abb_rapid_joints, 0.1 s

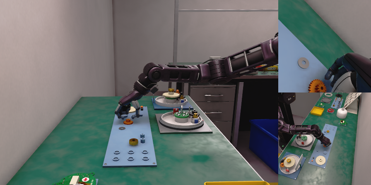R joints 54 39 -52 76 52 -59 13, 624 -209 21, 0 0 -100, 96 26 0, 15, tips 14 20 91, 14 59 92, 5 37 62, -9 34 55, -18 33 50. Torso joints 595. Base. Camera 445 591 332, 16 -96 -24, -99 -16 -1
MoveAbsJ [54.0,38.7,-51.8,75.6,52.2,-58.9,12.7], vmax, fine, tool0;
g_MoveTo 14.8;
Set_thumb [14.0,20.3,90.6];
Set_index [14.3,58.8,91.7];
Set_middle [5.1,36.7,62.3];
Set_ring [-8.6,33.7,55.3];
Set_little [-18.3,32.8,50.4];
Set_torso [595.1];
Set_base [0.0,0.0,0.0];

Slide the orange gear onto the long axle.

MoveAbsJ [53.2,38.4,-51.9,74.7,51.8,-57.6,12.4], vmax, fine, tool0;
g_MoveTo 15.2;
Set_thumb [14.7,20.8,90.9];
Set_index [14.3,59.2,91.7];
Set_middle [5.1,36.9,61.6];
Set_ring [-8.7,33.6,55.5];
Set_little [-18.1,32.9,50.5];
Set_base [0.0,0.1,0.0];
